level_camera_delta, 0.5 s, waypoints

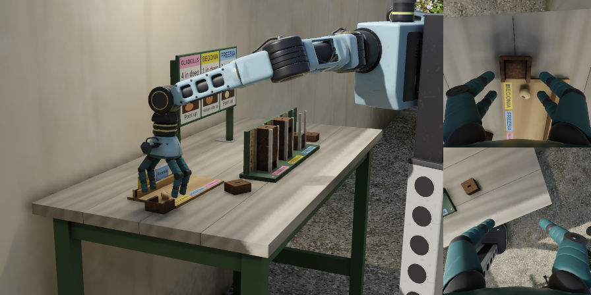R 572 259 2204, -17 97 18, 73 0 69, 69, tips 19 -43 131, 19 43 131, -19 92 115, -19 -92 115. L -142 450 1426, -4 100 -6, -88 0 48, 70, tips 19 43 131, 19 -44 131, -19 -43 131, -19 43 131. Base. Camera 498, 0 24 97, 100 0 0

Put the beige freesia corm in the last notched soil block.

R500500500500500500499i500501500m500500500r500501500 L497498519503564497500t500500500i500500500m500500500r500500500 B500500500
